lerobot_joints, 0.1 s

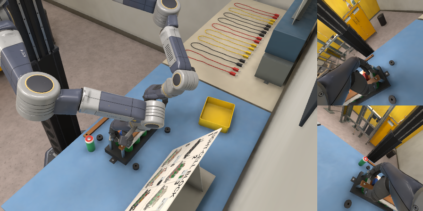R joints 14 78 -106 51 113 -99 -142, 460 -119 122, 0 0 -100, -100 3 0, 31, tips 15 24 124, 24 70 125, 6 70 126, -10 40 66, -21 39 59. L joints 10 75 -100 48 108 -101 -142, 461 93 121, 0 0 -100, 100 -1 0, 31, tips 15 -24 124, 23 -69 125, 6 -69 125, -10 -40 66, -21 -39 59. Torso joints 722. Base. Camera 830 -519 889, -34 59 -73, 83 55 5
{"right_j1.pos": 13.5, "right_j2.pos": 77.8, "right_j3.pos": -106.2, "right_j4.pos": 50.5, "right_j5.pos": 113.5, "right_j6.pos": -98.8, "right_j7.pos": -142.2, "right_grip.pos": 32, "right_thumb_x.pos": 14.8, "right_thumb_y.pos": 24.0, "right_thumb_z.pos": 124.1, "right_index_x.pos": 23.7, "right_index_y.pos": 69.8, "right_index_z.pos": 125.1, "right_middle_x.pos": 6.3, "right_middle_y.pos": 69.7, "right_middle_z.pos": 125.6, "right_ring_x.pos": -9.8, "right_ring_y.pos": 40.1, "right_ring_z.pos": 65.7, "right_little_x.pos": -21.5, "right_little_y.pos": 39.2, "right_little_z.pos": 59.5, "left_j1.pos": 9.6, "left_j2.pos": 75.1, "left_j3.pos": -100.1, "left_j4.pos": 47.8, "left_j5.pos": 108.3, "left_j6.pos": -101.4, "left_j7.pos": -141.6, "left_grip.pos": 32, "left_thumb_x.pos": 14.9, "left_thumb_y.pos": -23.8, "left_thumb_z.pos": 124.3, "left_index_x.pos": 23.4, "left_index_y.pos": -69.3, "left_index_z.pos": 125.4, "left_middle_x.pos": 6.0, "left_middle_y.pos": -69.5, "left_middle_z.pos": 125.0, "left_ring_x.pos": -9.6, "left_ring_y.pos": -40.3, "left_ring_z.pos": 65.8, "left_little_x.pos": -21.4, "left_little_y.pos": -39.4, "left_little_z.pos": 59.2, "t1.pos": 722.4, "forward.pos": 0.0, "left.pos": 0.0, "turn_left.pos": 0.0}

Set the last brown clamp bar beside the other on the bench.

{"right_j1.pos": 12.9, "right_j2.pos": 77.1, "right_j3.pos": -106.4, "right_j4.pos": 49.6, "right_j5.pos": 113.0, "right_j6.pos": -98.7, "right_j7.pos": -142.9, "right_grip.pos": 33, "right_thumb_x.pos": 14.8, "right_thumb_y.pos": 23.6, "right_thumb_z.pos": 124.3, "right_index_x.pos": 23.7, "right_index_y.pos": 69.9, "right_index_z.pos": 125.1, "right_middle_x.pos": 6.2, "right_middle_y.pos": 70.2, "right_middle_z.pos": 125.5, "right_ring_x.pos": -9.8, "right_ring_y.pos": 40.1, "right_ring_z.pos": 65.8, "right_little_x.pos": -21.3, "right_little_y.pos": 39.2, "right_little_z.pos": 59.5, "left_j1.pos": 9.3, "left_j2.pos": 74.6, "left_j3.pos": -100.1, "left_j4.pos": 47.1, "left_j5.pos": 107.9, "left_j6.pos": -101.1, "left_j7.pos": -142.2, "left_grip.pos": 32, "left_thumb_x.pos": 15.1, "left_thumb_y.pos": -23.6, "left_thumb_z.pos": 124.4, "left_index_x.pos": 23.4, "left_index_y.pos": -69.5, "left_index_z.pos": 125.4, "left_middle_x.pos": 6.0, "left_middle_y.pos": -69.6, "left_middle_z.pos": 125.1, "left_ring_x.pos": -9.7, "left_ring_y.pos": -40.3, "left_ring_z.pos": 65.6, "left_little_x.pos": -21.4, "left_little_y.pos": -39.2, "left_little_z.pos": 59.3, "t1.pos": 722.3, "forward.pos": 0.0, "left.pos": 0.0, "turn_left.pos": 0.0}
